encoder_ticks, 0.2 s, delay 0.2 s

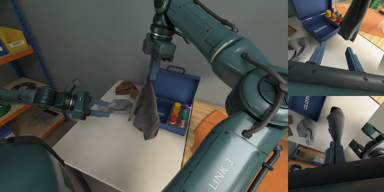R joints 123 27 -96 75 124 -106 101, 470 -129 358, -9 10 -99, -76 -65 1, 2. L joints 62 55 -69 138 45 -45 35, 410 35 188, 52 -72 -46, -82 -58 -3, 50. Torso joints 364. Base. Camera 78 -235 605, 73 24 -64, 35 -93 5
3447,2360,955,2897,3460,847,3199,2,2757,2671,1264,3615,2564,1540,2444,50,364,0,0,2048

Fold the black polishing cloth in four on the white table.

3465,2360,921,2864,3464,858,3256,3,2653,2549,1269,3598,2290,1479,2596,50,363,0,0,2048
